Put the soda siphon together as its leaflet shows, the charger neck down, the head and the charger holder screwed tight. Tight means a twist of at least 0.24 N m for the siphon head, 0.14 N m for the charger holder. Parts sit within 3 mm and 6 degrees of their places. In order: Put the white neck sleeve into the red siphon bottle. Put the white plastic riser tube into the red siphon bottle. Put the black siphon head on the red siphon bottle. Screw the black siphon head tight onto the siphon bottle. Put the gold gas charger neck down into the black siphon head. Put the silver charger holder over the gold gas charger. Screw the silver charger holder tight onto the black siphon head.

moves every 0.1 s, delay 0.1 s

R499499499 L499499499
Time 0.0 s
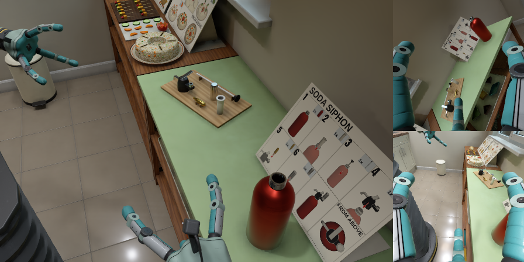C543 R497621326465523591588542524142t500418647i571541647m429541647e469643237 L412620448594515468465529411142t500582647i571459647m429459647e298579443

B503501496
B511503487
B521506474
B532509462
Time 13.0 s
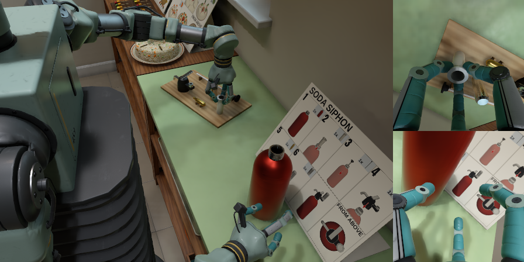C543 R554686364569524568570500429077t500450646i539523647m461523647e446673301 L527691494501600500401501485019t500517646i515491646m484491646e457618493

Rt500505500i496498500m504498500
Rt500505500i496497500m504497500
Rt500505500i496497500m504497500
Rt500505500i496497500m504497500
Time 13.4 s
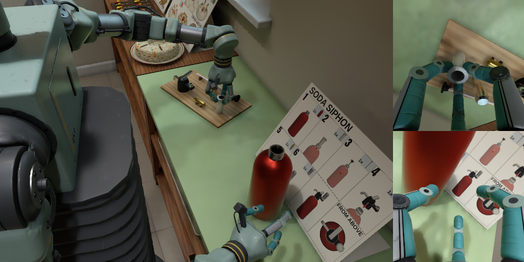C543 R554686364569524568570500429067t500456646i535520647m465520647e446673301 L527691494501600500401501485019t500517646i516491646m484491646e457618493

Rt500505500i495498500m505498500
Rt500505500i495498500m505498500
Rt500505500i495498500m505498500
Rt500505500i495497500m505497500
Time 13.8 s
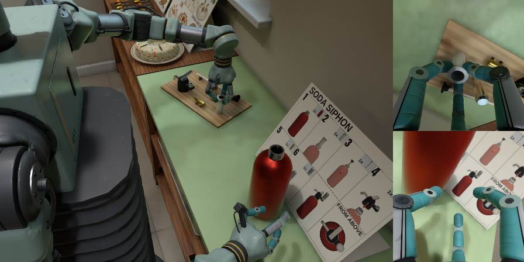C543 R554686364569524568570500429055t500462647i530517647m470517647e446673301 L527691494501600500401501485019t500517646i516491646m484491646e457618493

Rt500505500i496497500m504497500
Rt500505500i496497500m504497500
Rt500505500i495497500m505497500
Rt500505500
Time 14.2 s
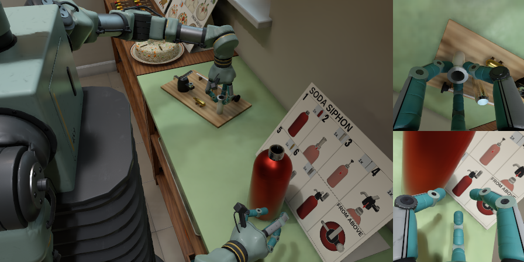C543 R554686364569524568570500429043t500469646i525514647m475514647e446673301 L527691494501600500401501485019t500517646i516491646m484491646e457618493

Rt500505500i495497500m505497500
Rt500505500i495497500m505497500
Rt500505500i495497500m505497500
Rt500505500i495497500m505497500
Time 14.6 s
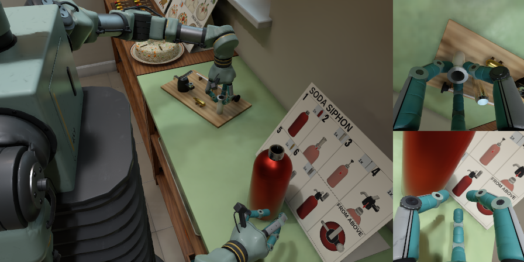C543 R554686364569524568570500429030t500475646i519511647m480511647e446673301 L527691494501600500401501485019t500517646i516491646m484491646e457618493

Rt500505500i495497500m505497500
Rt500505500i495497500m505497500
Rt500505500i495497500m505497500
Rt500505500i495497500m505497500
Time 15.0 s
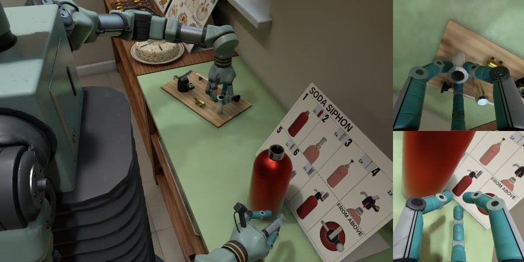C543 R554686364569524568570500429018t500481646i514508647m486508647e446673301 L527691494501600500401501485019t500517646i516491646m484491646e457618493

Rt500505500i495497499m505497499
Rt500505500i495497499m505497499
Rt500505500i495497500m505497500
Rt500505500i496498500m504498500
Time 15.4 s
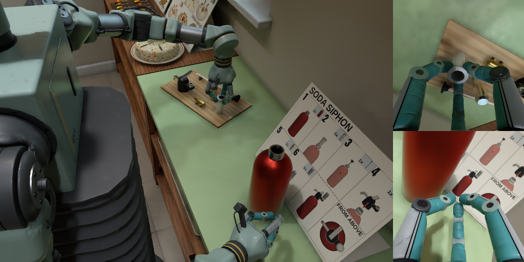C543 R554686364569524568570500429005t500487647i508505646m492505646e446673301 L527691494501600500401501485019t500517646i516491646m484491646e457618493

Rt500503500i498499500m502499500
R498499500500499500500t500491500i510506499m490506499
R495498502500497500500t500482500i517510499m483510499
R492497504499496500500t500475500i523514500m477514500
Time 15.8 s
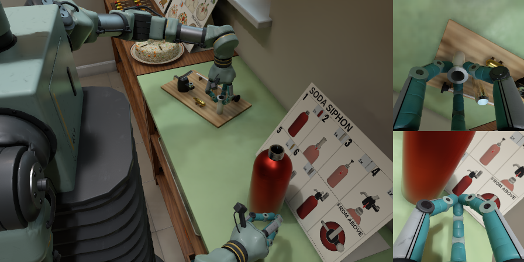C543 R554686364569524568570500429003t500489647i508504647m492504647e446673301 L527691494501600500401501485019t500517646i516491646m484491646e457618493

R491496504499496501500t500473500i525515500m475515500
R491496504499496501500t500473500i525515500m475515500
R491496504500495501500t500473500i525515500m475515500
R491496504500495500500t500473500i525514500m475514500
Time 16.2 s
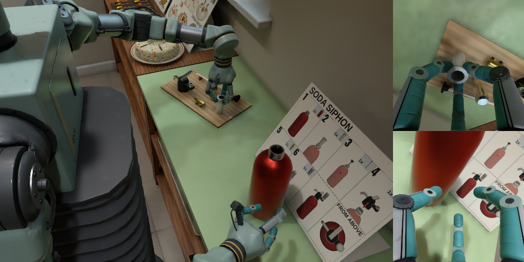C543 R551685366565526571574500432066t500457647i535520647m465520647e446673299 L527691494501600500401501485019t500517646i516491646m484491646e457618493

R491496504499495500500t500472499i525514499m475514499
R491496505499496500500t500475498i524514497m476514497
R491496505499496501500t500479494i523513492m477513492
R491497505500496501500t500484493m485509493
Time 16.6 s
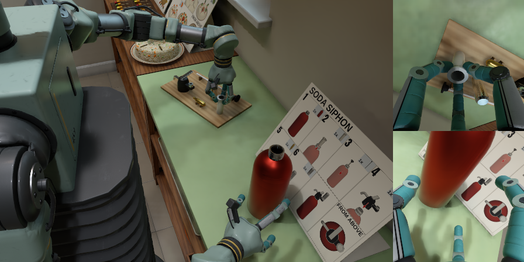C543 R548684368561526575577499437137t500422647i566538647m434538647e447672297 L527691494501600500401501485019t500517646i516491646m484491646e457618493

R492497504500495501500t500489494
R494497502i503502498 Li483508491
Rt500498499
R498498500500499500500t500501501
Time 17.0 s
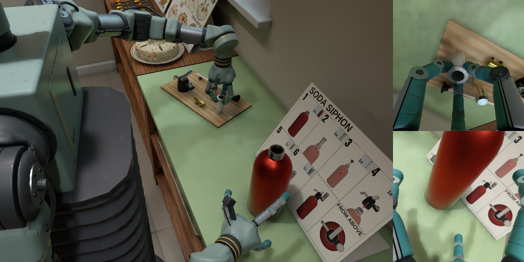C543 R545683370557527577581500441142t500405640i580546640m420546640e447672295 L527691495501600500401501485019t500517646i515491646m484491646e457618493

Rt500502501
hold
R499499499
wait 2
R502500503
R507500509
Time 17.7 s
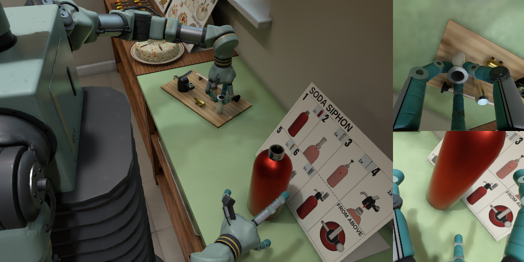C543 R545683370556528578581500441142t500407640i581547640m419547640e448672295 L527691494501600500401501485019t500517645i515490646m484491646e457618493

R513501517501500499500e518500509
R518502523502500498500e524499513
R519503524
R518502523502500499500
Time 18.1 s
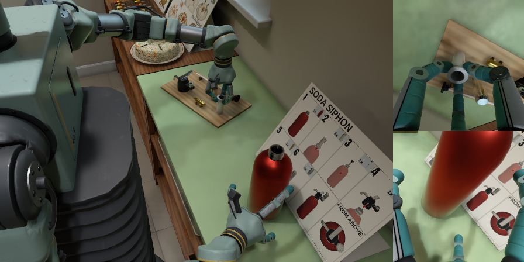C543 R550684376557526578581500441142t500407640i581547640m419547640e452672297 L527691495501600500401501485019t500517645i515490646m484491646e457618493

R515502519
R512501516
R510500513e516498508
R508500512e516497504
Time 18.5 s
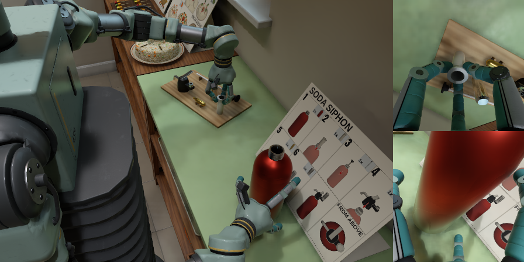C543 R555685383557524579581500441142t500407640i581547640m419547640e459672303 L527691495501600500401501485019t500517645i515490646m484491646e457618493

R506500509e513498502
Re508498502
hold
Rt500502501i499499501m501499501 Li484509491m519508490
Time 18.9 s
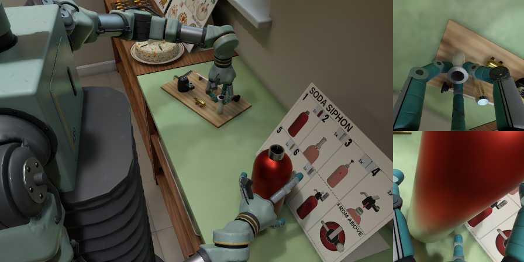C543 R557686387557525579581500441142t500407640i581547640m419547640e463671304 L527691494501600500401500485019t500517645i515490646m484491646e457618493

Rt500506503i496497503m505497503
Ri495497503
Rt500504503i495498503m504497503
Rt500502502i496498503m503498503
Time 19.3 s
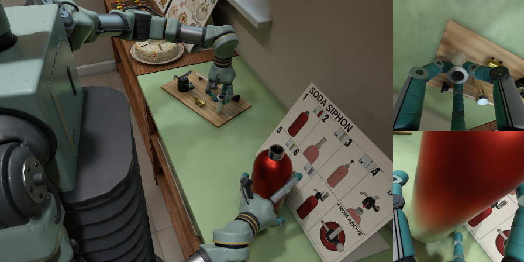C543 R557686387557525579581500441142t500412643i577544642m423544642e463671304 L527691495501600500401501485019t500517645i515490646m484490646e457618493

Rt500502501
Rt500504502i497498503m504498503
Rt500504502i496497502m506497502
Ri495497502m506497502
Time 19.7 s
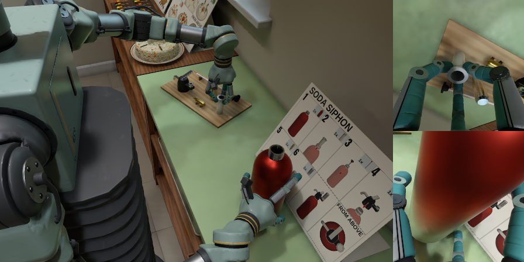C543 R557686387557525579581500441142t500415645i574543645m426542645e463671304 L527691495501600500401501485019t500517645i515490646m484490646e457618493

Rt500503501i494497501m505497501
Rt500503500i495497500m505497500
Rt500504500i496498500
Rt500504500i496498500m504498500
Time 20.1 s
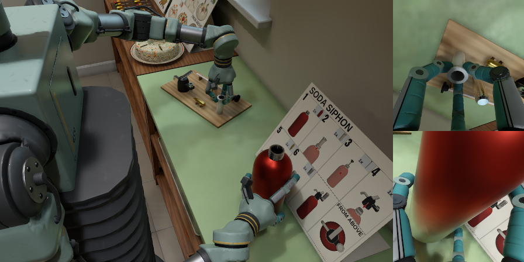C543 R557686387557525579581500441139t500420647i566538647m434538647e463671304 L527691494501600500401501485019t500517645i515490646m484490646e457618493

Rt500505500i496498500m504498500
Rt500504500i496498500m504498500
Rt500501500i496498500m504498500
Rt500499501i496498500m504498500
Ri496498500m504498500
Rt500499500i497497500m504498500
Ri501500500m504497500
Rm504497500
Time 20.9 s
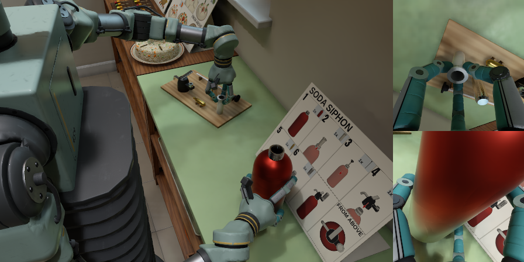C543 R557686386557525579581500441125t500422646i558534647m443534647e463671304 L527691494501600500401501485019t500517645i515490646m484490646e457618493

Rt500508501i495496501m504497501
Rt500515502i486491501m511493501
Rt500520503i478487501m519488501
Rt500519503m519486501
Ri488487500m514486500
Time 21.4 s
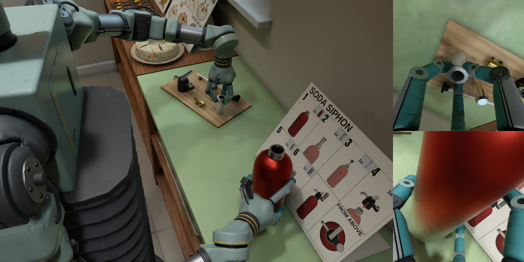C543 R557686387557525578581500441111t500426647i548533648m451532647e463671304 L527691494501600500401501485019t500517645i515490646m484490646e457618493

Ri495487500m508487500
Ri497487500m506486500
hold
Ri498485500m505485500
hold
R499498499501500499500i499485499m504484499
L499496499
Ri500485499m503484499 L499489499
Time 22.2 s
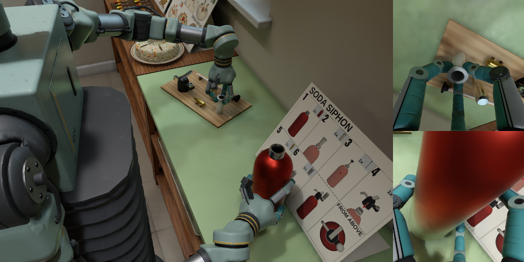C543 R557686386557525579581500441109t500424646i546532648m454531648e463671304 L527691494501600500401501485019t500517645i515490646m484490646e457618493

R499498500 L499480498
Ri501485499m501484499 L501474497500502500500
L505470493500507500500
L514467485500516500500
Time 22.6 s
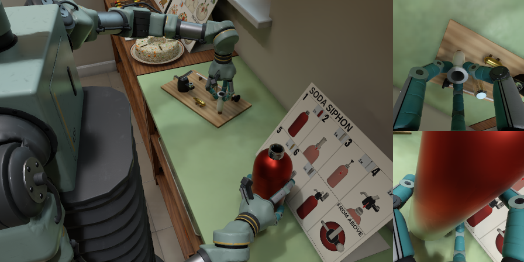C543 R557686386557525579581500442109t500424646i547531648m454530648e463671304 L527686494501600500401501485019t500517645i515491646m484490646e457616494

L522464476500525500500
L528461466500531500500
L531459460500534501500
L530459456500535501500
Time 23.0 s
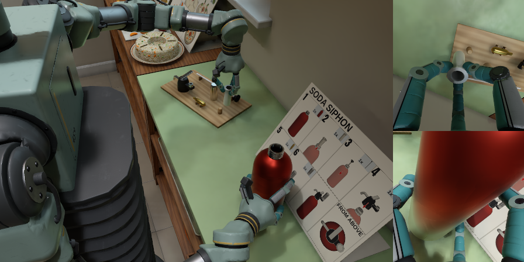C543 R557686387557525579581500442109t500424646i547531648m454530647e463671304 L534675487501600500401501511019t500517645i515491646m484490646e463610493

L528459453500534500500
L525460451500534500500
L523461449500533500500
L522462447500533500500
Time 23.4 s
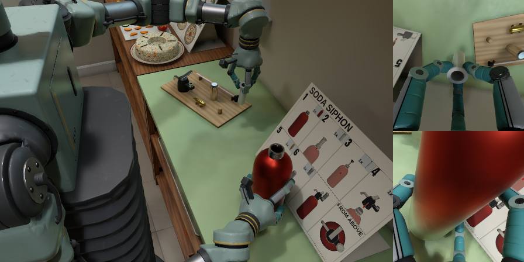C543 R557686387557525579581500442109t500423646i547531648m453530647e463671304 L544661472500600500414500551019t500517645i515491646m485490646e475602488

L520464445500533500500
L517465444500533500500
L515467442500533499500
Rt499521504i502485500m501485500 L512468441500533499500
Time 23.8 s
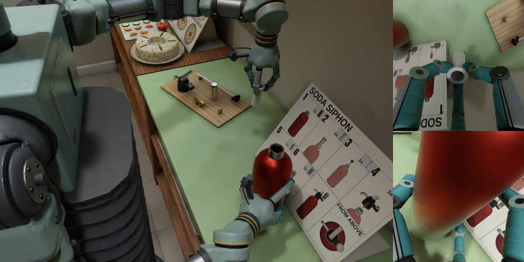C543 R557686387557525579581500442109t500423646i547531648m453530647e463671304 L552648453500600500441500581019t500517645i515491646m485490646e487594480

L510470440500533500500
L507471439500533500500
L505473438500532500500
L503475437500532500500
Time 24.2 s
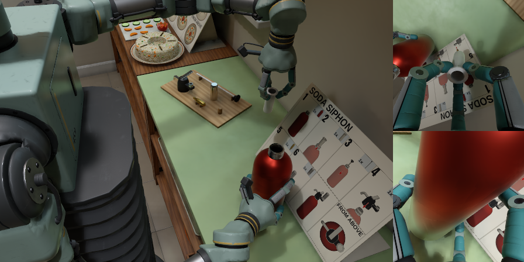C543 R557686387557525579581500441109t500423646i547530648m453530648e463671304 L556638432500600500478500598019t500517645i515491646m485490646e497586470

L500478437500532500500
L498481442500530500500
L496485449500526500500
L495491461500518500500
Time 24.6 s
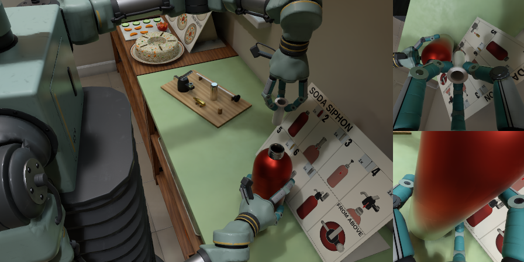C543 R557686386557525579581500441109t500423646i547530648m453530648e463671304 L557630411500600500517500599019t500517645i515490646m484490646e505579457

Rt499522504i501486499 L495495472499511500500
L496498485
hold
R499498500
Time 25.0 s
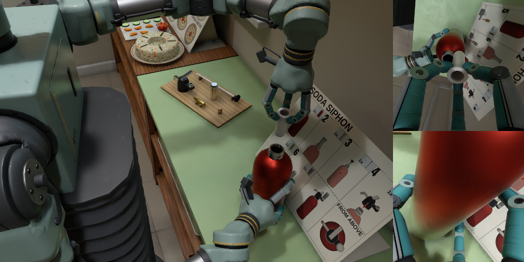C543 R557686386557524579581500441109t500423646i547530648m453529648e463671304 L556628399500600500533500594019t500517645i515490646m485490646e508577450

hold
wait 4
L498499500t500489495i483508491m518509489
hold
L498499500501500499500
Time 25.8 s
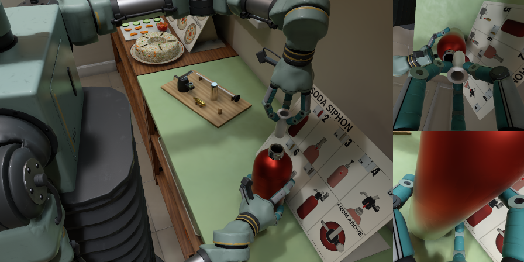C543 R557686386557525579581500441109t500423646i547530648m453529648e463671304 L556628399500600499533501594019t500517645i515490646m485490646e508577450

L499499500
hold
L499499500500500500500
L498500497
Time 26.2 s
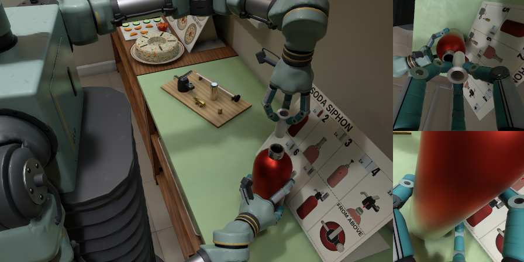C543 R557686386557525579581500441109t500423646i547530648m453529648e463671304 L556628399501600500533500594019t500517645i515490646m485491646e508577450

L496502491499500501500
L495504485498500501500
L494504483497500501500
L495505485
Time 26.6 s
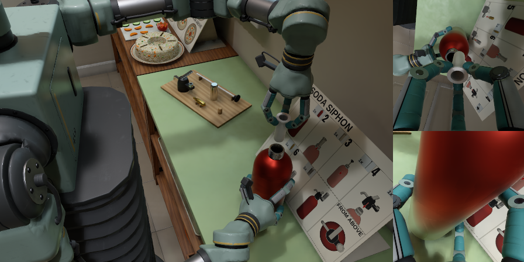C543 R557686386557525579581500441109t500423646i547530648m453529648e463671304 L555630396500600499533501594019t500517645i515490646m485491646e508578449

L496507489
L497510494
L498512497
L498515499
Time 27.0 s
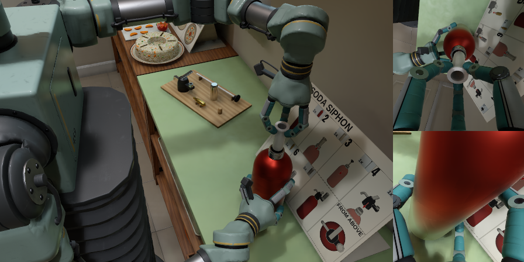C543 R557686386557525579581500441109t500423646i547530648m453529648e463671304 L554633392499600497534503594019t500517645i515490646m485491646e509581447

L499519500
L499522501
L499522502
L499519501
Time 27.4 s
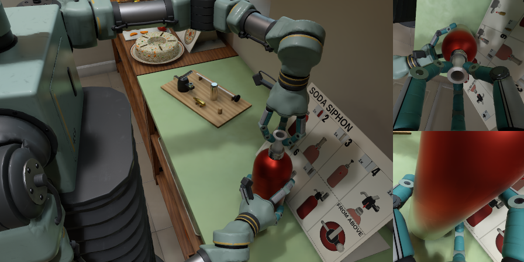C543 R557686386557525579581500441109t500423646i547530648m453529648e463671304 L555640392499600497534503594019t500517646i515490646m485491646e509585447

L499516501
L499511500
hold
hold
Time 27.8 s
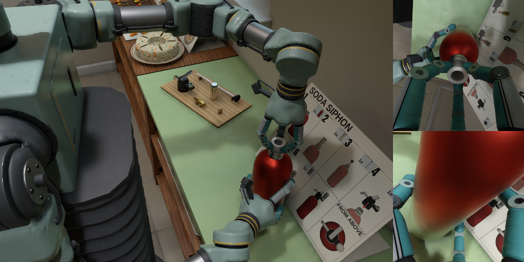C543 R557686386557525579581500441109t500423646i547530648m453529648e463671305 L555646392499600497534503594019t500517646i515490646m485491645e509590447

hold
Li484508492m517508491
L499499500t500495498i492504497m509504497
Lt500501500i499500500m500500501
Lt500502500i501499500m499499500
Lt500503500i502499500m498499500
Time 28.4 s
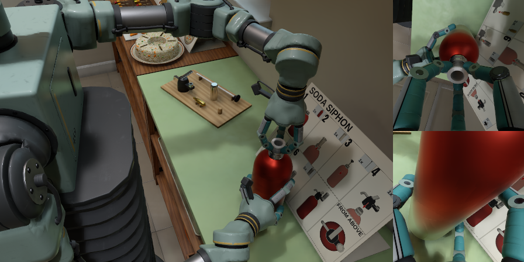C543 R557686386557525579581500441109t500423646i547530648m453529648e463671305 L555646392499600497534503594021t500517646i516490646m484490646e509590447

Lt500503499i503498499m497498499
Lt500509500i508496499m492495499
Lt500511501i510495500m490495500
Lm492496501
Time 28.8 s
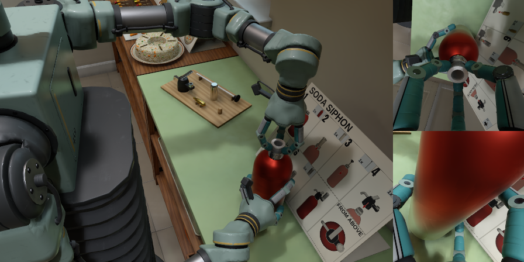C543 R557686386557525579581500441109t500423646i547530648m453529648e463671304 L555646392499600497533503594029t500522645i520488646m480488646e509590447

hold
Lt500502500
L499499500
hold
L499500500
L498500500
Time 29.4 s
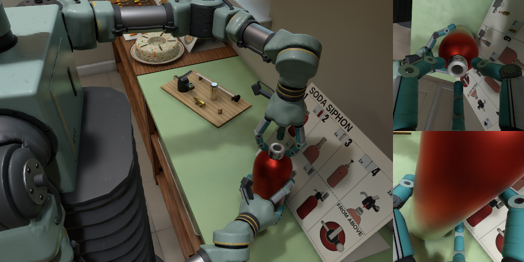C543 R557686386557524579581500441109t500423646i547530648m453529648e463671304 L555646392499600497534503594047t500532646i528484646m473484647e509590447

L498497500
L498492500m501500500
L500484502500502499500t500495500i497502500m504503500
L502478504500505497500
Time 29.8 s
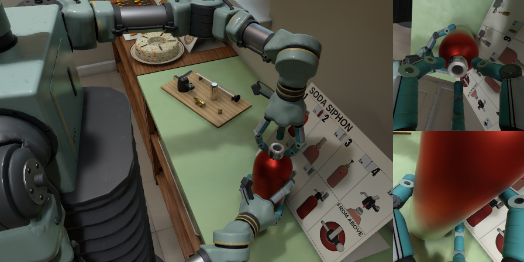C543 R557686386557525579581500441109t500423646i547530648m453529648e463671304 L555646392499600497534503594047t500532646i528484646m473484647e509590447

L506476514501511492500i496502500m504503500
L512476526503518486500t500497500i496502500m503502500
L516479540505524480500i497502500
L519482550508527476500t500497499i497502499m504502499
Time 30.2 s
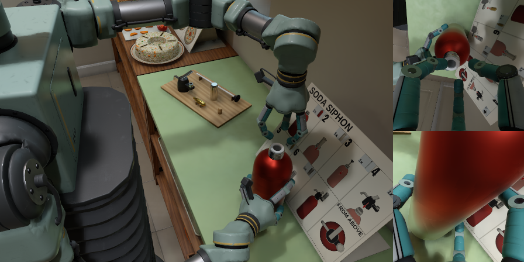C543 R557686386557524579581500441109t500423646i547530648m453529648e463671304 L557638397507600498544498590037t500526646i524486646m477487647e507584452

L517487556510527475500t500492498i492505497m510505496
L515492559512526476500t500498499i497502499m504502498
L511497561513525477500t500495498i493504497m507504497
L508502562515524479500t500504501i503498502m495497502
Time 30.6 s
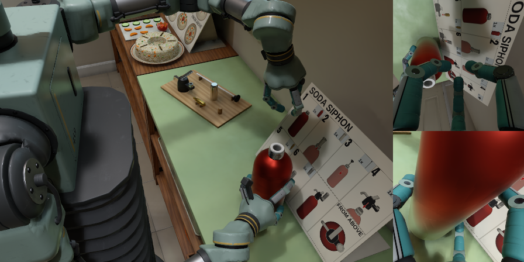C543 R557686386557525579581500441109t500423646i547530648m453529648e463671304 L565633416536593502567473570024t500521645i518490644m484491644e498582468

L505507563517523482500t500504502
L502511563518522486500t500504502
L499517564519521490500
L496520563519521493500
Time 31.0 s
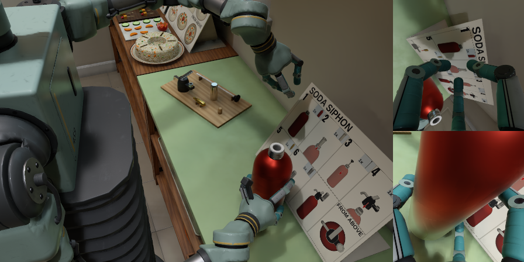C543 R557686386557525579581500441109t500423646i547530648m453529648e463671304 L568635438557582506574446541031t500524646i520488646m480489646e484585484

L493525562519520498500
L490527561519519502500
L487530560519519506500
L485532558519519508500
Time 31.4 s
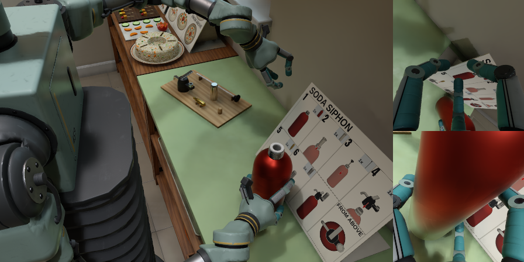C543 R557686386557525579581500441109t500423646i547530648m453529648e463671304 L566644461562578509578437508032t500524647i521488646m479488646e471589494

L483535556518519512500
L481537554517519514500
L479539551516519516500
L477540549515519517500
